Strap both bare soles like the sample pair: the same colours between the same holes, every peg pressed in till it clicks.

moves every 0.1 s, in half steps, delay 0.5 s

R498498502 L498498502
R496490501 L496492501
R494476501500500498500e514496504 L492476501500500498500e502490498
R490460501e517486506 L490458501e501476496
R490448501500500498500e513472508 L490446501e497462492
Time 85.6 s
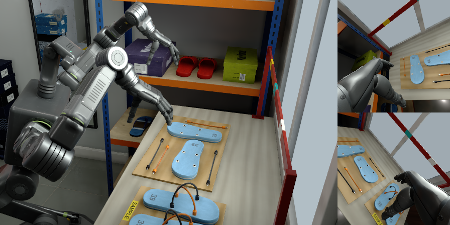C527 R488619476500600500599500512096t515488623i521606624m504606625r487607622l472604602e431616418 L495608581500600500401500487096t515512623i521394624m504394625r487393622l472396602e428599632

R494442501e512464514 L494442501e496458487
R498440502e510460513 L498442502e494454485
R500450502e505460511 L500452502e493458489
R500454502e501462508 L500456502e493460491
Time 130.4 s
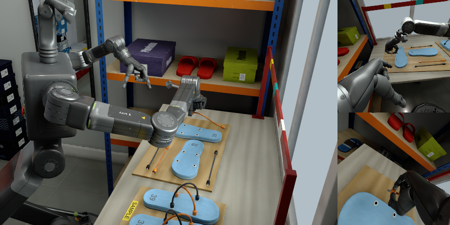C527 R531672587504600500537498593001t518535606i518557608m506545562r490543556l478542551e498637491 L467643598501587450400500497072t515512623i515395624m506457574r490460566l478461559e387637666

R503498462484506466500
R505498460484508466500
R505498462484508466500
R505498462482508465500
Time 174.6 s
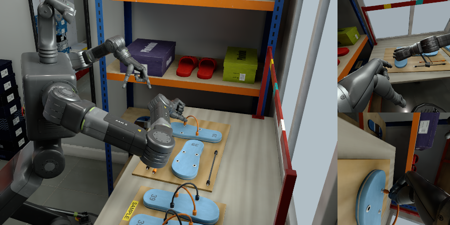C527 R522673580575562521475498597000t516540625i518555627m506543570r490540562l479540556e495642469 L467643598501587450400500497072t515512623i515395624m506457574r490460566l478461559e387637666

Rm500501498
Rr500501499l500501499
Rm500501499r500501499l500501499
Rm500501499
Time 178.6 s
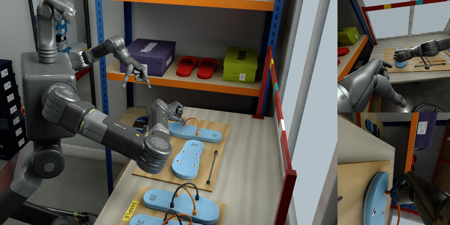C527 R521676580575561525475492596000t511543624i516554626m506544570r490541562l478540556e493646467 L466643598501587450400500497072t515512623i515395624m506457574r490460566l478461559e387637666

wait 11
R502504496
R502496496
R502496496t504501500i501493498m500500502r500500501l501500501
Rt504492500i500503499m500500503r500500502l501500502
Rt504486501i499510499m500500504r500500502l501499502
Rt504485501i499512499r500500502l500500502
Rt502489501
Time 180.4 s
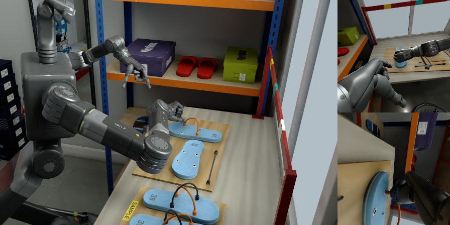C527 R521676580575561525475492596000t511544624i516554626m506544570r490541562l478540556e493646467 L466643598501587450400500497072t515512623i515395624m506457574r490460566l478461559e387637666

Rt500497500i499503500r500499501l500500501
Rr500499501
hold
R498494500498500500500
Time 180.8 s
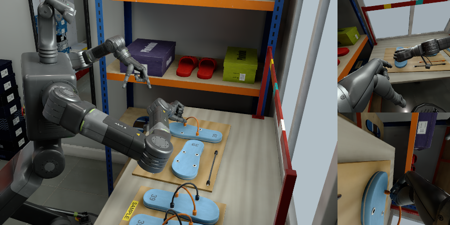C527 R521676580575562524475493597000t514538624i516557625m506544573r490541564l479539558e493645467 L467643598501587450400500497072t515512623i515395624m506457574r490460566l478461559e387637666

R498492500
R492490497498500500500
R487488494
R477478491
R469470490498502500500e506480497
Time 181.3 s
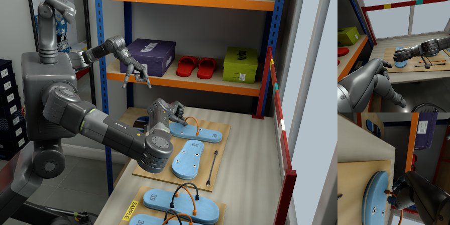C527 R521676580575562524475493597011t515528624i515565625m506544574r490540566l479539560e493645467 L467643598501587450400500497072t515512623i515395624m506457574r490460566l478461559e387637666

R468458486498504504500e508474501
R472446484497510510500
R480432479496516516500
R489422474495520522500
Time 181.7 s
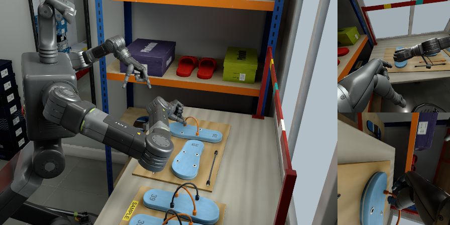C527 R520674580575562523475495597011t515529624i515565625m506544574r490540566l479539560e494644467 L467643598501587450400500497072t515512623i515395624m506457574r490460566l478461559e387637666

R494426465495524526500
R496432453495526526500
R495442441497526526500
R497450429498526528500
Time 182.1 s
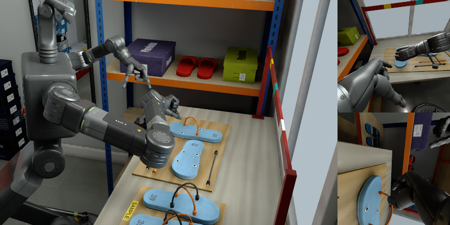C527 R514667577574565520478495598011t515529624i515565625m506544574r490540566l479539560e495640467 L467643598501587450400500497072t515512623i515395624m506457574r490460566l478461559e387637666

R498460423500526528500
R498462419501528526500e487470446
R496464419503528527500e483472443
R496464417505528527500e478476439
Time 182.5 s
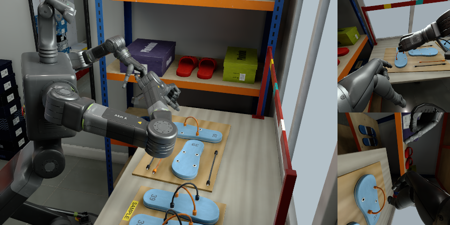C527 R512652570564577506495496600011t515529624i515565625m506544574r490540566l479539560e498630468 L467643598501587450400500497072t515512623i515395624m506457574r490460566l478461559e387637666

R496466417505526527500
R496464417505526525500
R496464417507528525500
R496464417509528525500
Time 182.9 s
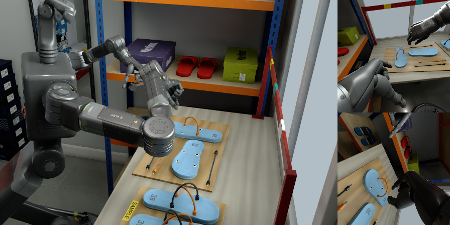C527 R511644554548588495514497599011t515529624i515565625m506544574r490540566l479539560e496624458 L467643598501587450400500497072t515512623i515395624m506457574r490460566l478461559e387637666

R497464415511528526500
R496466417511526524500
R498470423509524521500
R496474433510522517500
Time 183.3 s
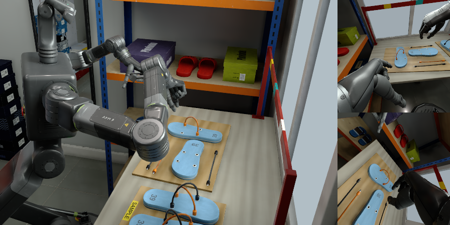C527 R510637537529595491534498594011t515529624i515565625m506544574r490540566l479539560e491620445 L467643598501587450400500497072t515512623i515395624m506457574r490460566l478461559e387637666

R496478449508516513500
R498484466505510509500
R498492486501506504500
hold
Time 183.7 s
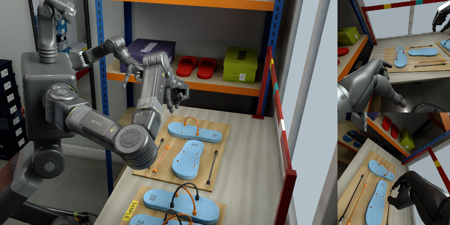C527 R508630520511599495552499586011t515529624i515565625m506544574r490540566l479539560e481617432 L467643598501587450400500497072t515512623i515395624m506457574r490460566l478461559e387637666

hold
hold
hold
hold
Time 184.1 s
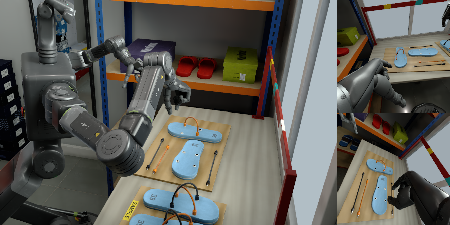C527 R508626509500600500562499579011t515529624i515565625m506544574r490540566l479539560e474616424 L467643597501587450400500497072t515512623i515395624m506457574r490460566l478461559e387637666

hold
R500500500
R500500502
hold
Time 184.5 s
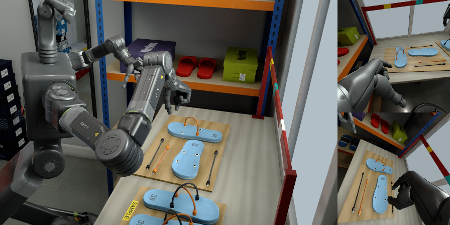C527 R508626508500600500563500578011t515529624i515565625m506544574r490540566l479539560e473616424 L467643597501587450400500497072t515512623i515395624m506457574r490460566l478461559e387637666

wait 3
B500500497
B499498487
B498496472
B497494457
B496493444
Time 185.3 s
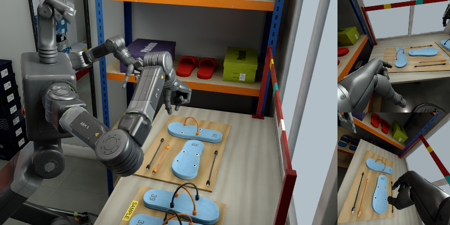C527 R508626508500600500563500578011t515529624i515565625m506544574r490540566l479539560e473616424 L467643597501587450400500497072t515512623i515395624m506457574r490460566l478461559e387637666

B495491435
B495491429
B495491428
B495491430
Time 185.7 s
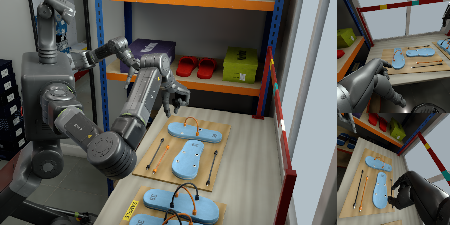C527 R506626501500600500567500574011t515529624i515565625m506544574r490540566l479539560e469616420 L470643592499587450400500502072t515512623i515395624m506457574r490460566l478461559e392637665

B495491435
B496493445
B497494456
B498496471
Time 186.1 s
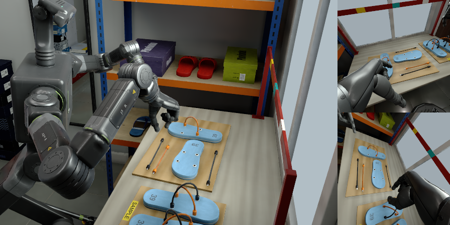C527 R497626474500600500580500560011t515529624i515565625m506544574r490540566l479539560e446616403 L480643570489587451402500522072t515512623i515395624m506457574r490460566l478461559e416637658

B499498486
hold
hold
hold
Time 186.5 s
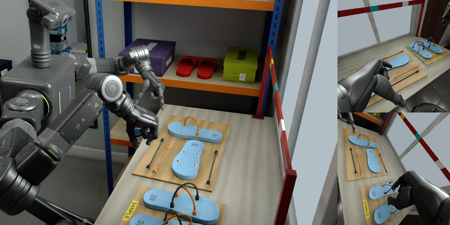C527 R484626451500600501590500544011t515529624i515565625m506544574r490540566l479539560e419616390 L484643549480587454408500540072t515512623i515395624m506457574r490460566l478461559e439637646

hold
hold
hold
R500502502 L500502502
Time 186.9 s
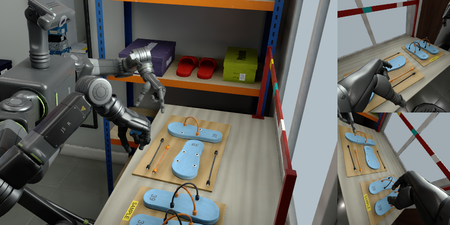C527 R481626447500600501591500541011t515529624i515565625m506544574r490540566l479539560e411616387 L485643545478587455410500543072t515512623i515395624m506457574r490460566l478461559e445637642

R500514502e510524501 L500514502e504522497
R502532500e516548502 L502532502e509544495
R502548500500500502500e520564501 L502548500500500502500e513560496
R504556501e516568500 L502556500e510562497
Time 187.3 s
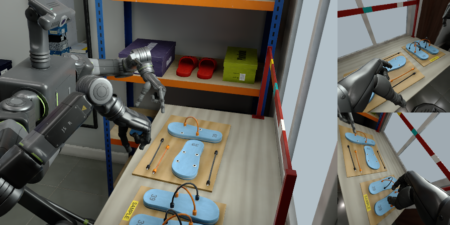C527 R481626447500600500591500541011t515529624i515565625m506544574r490540566l479539560e412616387 L485643545478587455410500543072t515512623i515395624m506457574r490460566l478461559e445637642

R502556502e514566500 L500556500e510562499
R500548502e512560498 L500548500500500500500e512556500
R498542500e514556498 L498542500e514552500
R498538500e514554498 L498538502e516550500
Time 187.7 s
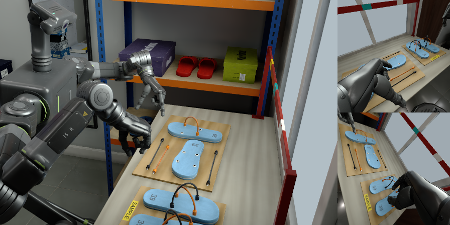C527 R481631447500600500591500541011t515529624i515565625m506544574r490540566l479539560e413621387 L485648545478587455410500543072t515512623i515395624m506457574r490460566l478461559e445642642

R498540502e516556498 L498540502e516554500
R496538501e518556498 L498540502e518552500
R496530501e524556499 L498532500e522548499
R494516501e526548501 L496516501500500498500e523536497
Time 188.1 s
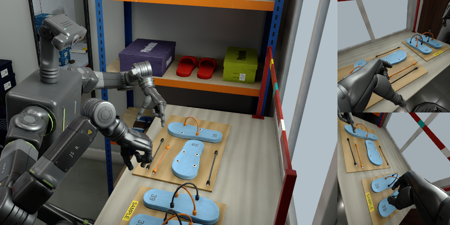C527 R482643447499600500591500541011t515529624i515565625m506544574r490540566l479539560e416634387 L486659545478586455410499543072t515512623i515395624m506457574r490460566l478461559e448655642

R494502501500500498500e518526502 L494502501e514518498
hold
L496496501
hold
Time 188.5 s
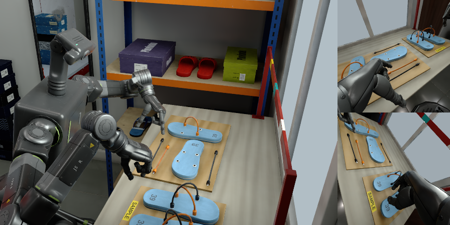C527 R481651447499600500591500541011t515529624i515565625m506544574r490540566l479539560e419646387 L486668545478586455410499543072t515512623i515395624m506457574r490460566l478461559e451666642

hold
hold
hold
R498498502 L498500500
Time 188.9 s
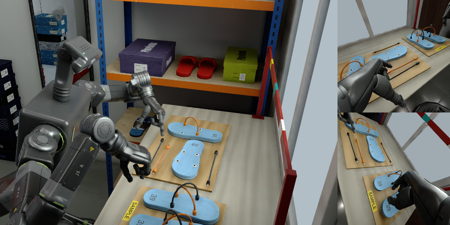C527 R481652447501600500591499540011t515529624i515565625m506544574r490540566l479539560e422652387 L485669545479587455410500543072t515512623i515395624m506457574r490460566l478461559e454670641

hold
hold
hold
hold
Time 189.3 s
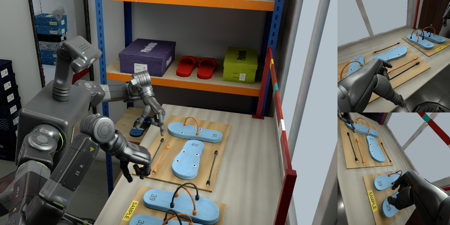C527 R481652447500600500591500540011t515529624i515565625m506544574r490540566l479539560e422652387 L485669545478587455410500543072t515512623i515395624m506457574r490460566l478461559e454670641

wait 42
R500488500500496500500 L500488498t500499500i500504501
R502476500500490500500 L503476494t500494502i500512502
R506458499500484500500 L509460491500498500500t500489501i500517497
R510444499500480500500 L514452488t500486500i500514494
R516428498500474500500e556472519 L518446482498496500500t500489497i500511487
R518420498500470500500e548454518 L523446477498496500500t500491493i501511486
R518422498500472500500e536448515 L530450470500496500500t500489486i501510490
R514436500500476500500e527452513 L537460462500496500500t500490486i501510496
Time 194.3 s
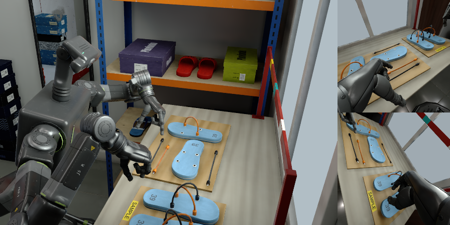C527 R481650447500600500590500543011t515529624i515565625m506544574r490540566l479539560e424652387 L486667544478587455410500543067t515510624i515400625m506457574r490460566l478461559e456669640

R512452500500482500500e519464510 L546474453500496500500t501489489i501506499
R508468499500488498500e511476507 L551484448498496498500t501490495i501505500
R502484498e507490505 L555494445498494500500t501490499i501505500
Re504498502 L558494443t500499500i500501500
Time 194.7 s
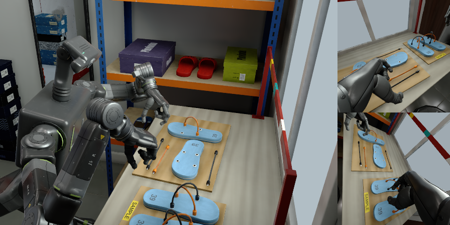C527 R485637446500600501581500558011t515529624i515565625m506544574r490540566l479539560e435647391 L490657541479586454409500541041t516494621i515421612m506457574r490460566l478461559e465665634

R498498502500500500500 L558498443500496500500t500500499i500503498m500500498r500499498l501500499
L558500443500494498500t500501500i500502500m500499500r500499500l501500500
L560498443498494498500t500497500m500500501
L560498443498496498500t501496500m500500501r500500501
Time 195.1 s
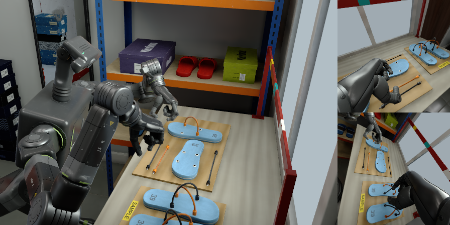C527 R488627446500600501572500569011t515529624i515565625m506544574r490540566l479539560e439639393 L499651531480586454408499538022t517480607i517430608m506457574r490460566l478461559e476661623

L557500445498496500500t500499500i500501500
L557500445498494500500t500498499i500503499m500500499r500500499l500500499
L555502447498494498500t500499500i500500499m500499500r500501500l500501500
L555506448498494498500i500501500m500499500
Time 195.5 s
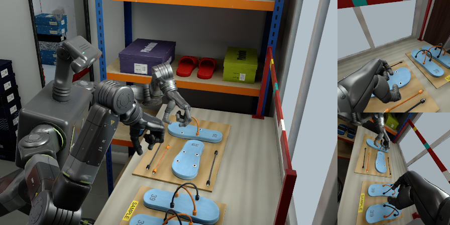C527 R488626446500600501572500570011t515529624i515565625m506544574r490540566l479539560e440639393 L512651519481586453406499535017t517477606i517434607m506456573r490459565l479461559e483659611

L548520454t501499500i500499500m500500501l500500501
L539536463498496500500t500499500r500499500
L530552470498494500500t500499500
L525562475
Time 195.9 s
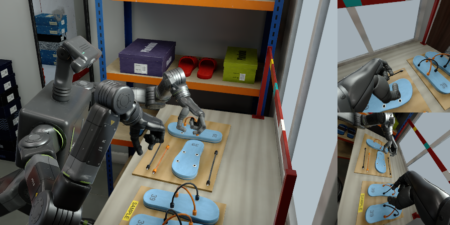C527 R488626446500600501572500570011t515529624i515565625m506544574r490540566l479539560e440639393 L524651507482586452405499533013t517474606i517435608m506457574r490460566l479461559e487657598

L521566480500496498500
L518566484500496500500e495530491
L514560488498496500500e495528493
L511554489498496500500e495526493
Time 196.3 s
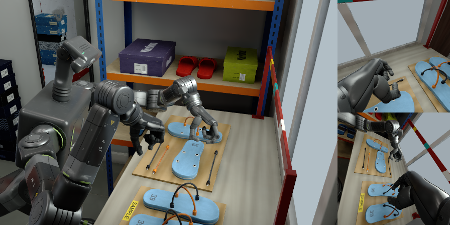C527 R488626446500600501572499570011t515529624i515565625m506544574r490540566l479539560e440639393 L535656497484586451405499530012t518472606i518435607m506456575r490460566l479461560e489657588

L507542491
L505526495500498498500
L502512498
L500502502500498500500
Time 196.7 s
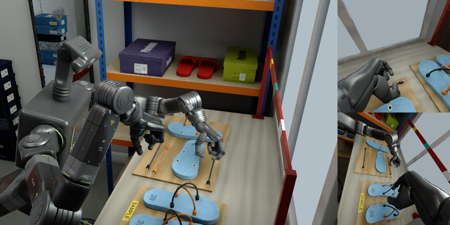C527 R488626446500600501572500570011t515529624i515565625m506544574r490540566l479539560e440639393 L540669492486586450404499527011t517472606i518435607m506456575r490460566l479461560e489663585

hold
hold
hold
hold
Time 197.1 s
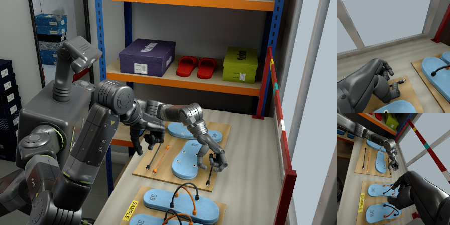C527 R488626446500600501572499570011t515529624i515565625m506544574r490540566l479539560e440639394 L542679489487585450403500525011t517472606i518435607m506456575r490460566l479461560e488668584

hold
R498496504
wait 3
L496502498
L493510489
L491522479498498500500
L489528474
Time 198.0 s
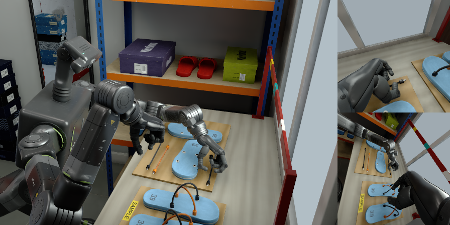C527 R488626446500600501572500570011t515529624i515565625m506544574r490540566l479539560e440639394 L543679489487585450403500524011t517472606i518435607m506456575r490460566l479461560e488668584

L490528481500498500500
L493524489500498500500
L496516498
L498512502
hold
